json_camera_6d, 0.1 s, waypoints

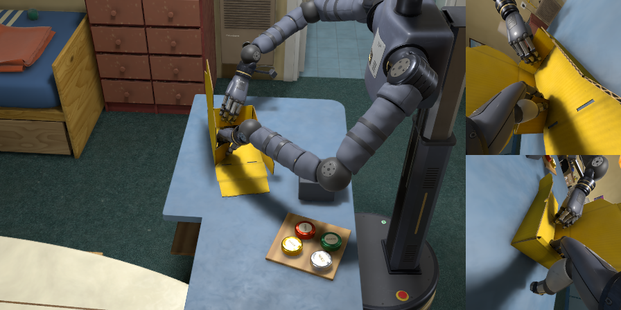R -5 -154 2082, -39 69 61, -7 64 -77, 71, tips 15 7 125, 21 92 126, 4 94 125, -12 99 122, -27 94 108. L -19 0 1916, -33 73 60, 21 68 -70, 0, tips 19 -59 121, 19 -74 125, 3 -57 129, -11 -51 119, -23 -85 109. Base. Camera 1236, -2 -77 -63
{"right": {"position": [-0.005, -0.154, 2.082], "rotation": [0.919, 0.341, 0.196, -0.074, 0.639, -0.765], "gripper": 0.071, "thumb": [0.015, 0.007, 0.125], "index": [0.021, 0.092, 0.126], "middle": [0.004, 0.094, 0.125], "ring": [-0.012, 0.099, 0.122], "little": [-0.027, 0.094, 0.108]}, "left": {"position": [-0.019, 0.000, 1.916], "rotation": [0.919, 0.105, 0.380, 0.214, 0.677, -0.704], "gripper": 0.000, "thumb": [0.019, -0.059, 0.121], "index": [0.019, -0.074, 0.125], "middle": [0.003, -0.057, 0.129], "ring": [-0.011, -0.051, 0.119], "little": [-0.023, -0.085, 0.109]}, "base": [0.000, 0.000, 0.000]}

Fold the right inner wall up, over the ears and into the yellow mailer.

{"right": {"position": [-0.021, -0.156, 2.079], "rotation": [0.915, 0.238, 0.325, 0.111, 0.628, -0.770], "gripper": 0.065, "thumb": [0.015, 0.011, 0.125], "index": [0.021, 0.089, 0.126], "middle": [0.004, 0.092, 0.125], "ring": [-0.012, 0.099, 0.122], "little": [-0.027, 0.091, 0.108]}, "left": {"position": [-0.017, 0.011, 1.924], "rotation": [0.927, 0.080, 0.367, 0.226, 0.662, -0.715], "gripper": 0.000, "thumb": [0.021, -0.090, 0.098], "index": [0.020, -0.061, 0.122], "middle": [0.005, -0.033, 0.117], "ring": [-0.011, -0.050, 0.119], "little": [-0.027, -0.083, 0.110]}, "base": [0.000, 0.000, 0.000]}
